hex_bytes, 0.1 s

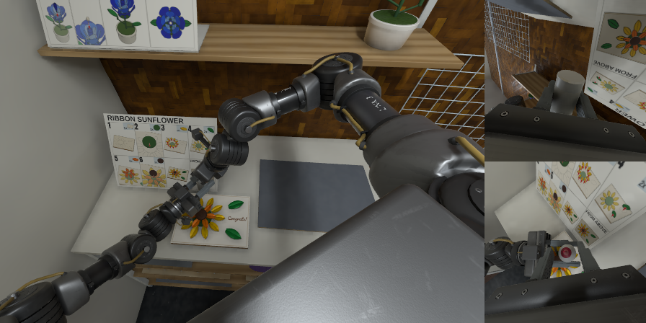R -134 553 399, -49 82 28, 49 -1 87, 45. L -122 614 412, 66 -6 75, -75 0 66, 36. Base. Head -29 51. Camera 775, 0 78 62, 100 0 0

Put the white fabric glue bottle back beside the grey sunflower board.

800800800800800800965800800800800800800C12800800800800800
